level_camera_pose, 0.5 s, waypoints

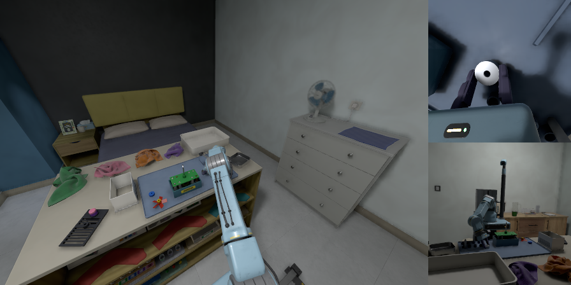R -63 705 820, -48 87 13, 27 0 96, 39. Base. Camera 729, 0 50 86, 100 0 0
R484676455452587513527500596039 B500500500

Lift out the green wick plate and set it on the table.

R484677455452587513527500596051
